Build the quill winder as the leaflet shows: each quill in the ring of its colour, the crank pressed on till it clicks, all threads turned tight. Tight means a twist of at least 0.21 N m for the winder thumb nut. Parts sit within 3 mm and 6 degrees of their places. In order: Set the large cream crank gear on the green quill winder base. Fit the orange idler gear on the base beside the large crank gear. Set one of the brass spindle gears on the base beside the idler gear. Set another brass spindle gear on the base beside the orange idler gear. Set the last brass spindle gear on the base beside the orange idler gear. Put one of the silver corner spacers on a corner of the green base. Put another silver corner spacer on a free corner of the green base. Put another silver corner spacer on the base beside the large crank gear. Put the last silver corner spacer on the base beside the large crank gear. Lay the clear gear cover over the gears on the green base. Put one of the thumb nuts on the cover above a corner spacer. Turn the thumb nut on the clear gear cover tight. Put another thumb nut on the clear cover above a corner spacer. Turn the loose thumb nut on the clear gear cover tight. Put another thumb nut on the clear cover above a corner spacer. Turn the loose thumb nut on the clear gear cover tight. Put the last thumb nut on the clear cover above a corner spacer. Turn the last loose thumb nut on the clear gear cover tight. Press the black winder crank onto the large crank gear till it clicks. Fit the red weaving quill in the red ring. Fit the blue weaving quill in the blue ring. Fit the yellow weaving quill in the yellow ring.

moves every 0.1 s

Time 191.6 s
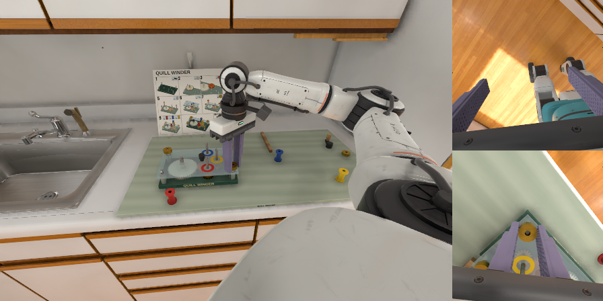C535 R506594361500600500428500431028e577541341 L422554231500600500563500577128e404498158 E449535

R500500501500543500500
R500500501500553500500
R500500501500555500500
R500500501500554500500
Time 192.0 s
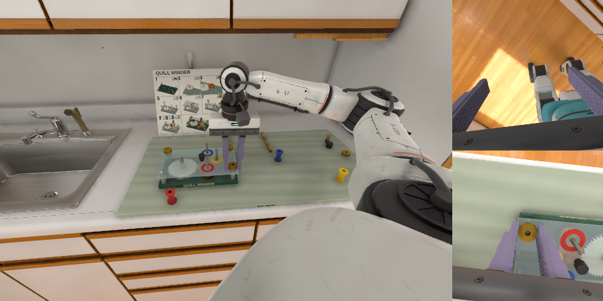C535 R506594361500600500400500507028e577541341 L422554231500600500563500577128e404498158 E449535

R500500501500554500500
R500500501500554500500
R500500501500555500500
R500500501500555500500e500497500
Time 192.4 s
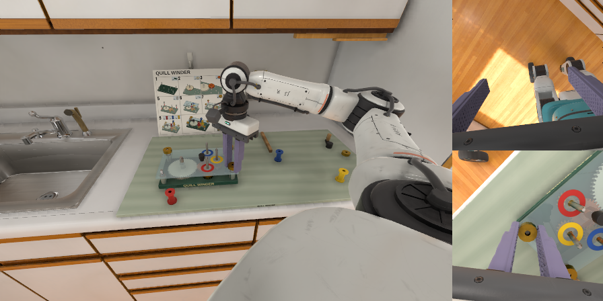C535 R506594361500600500430500571028e578541341 L422554231500600500563500577128e404498158 E449535

R500500501500554500500 Le499502501
R500500501500554500500e499499501
R500500501500555500500
R500500501500555500500
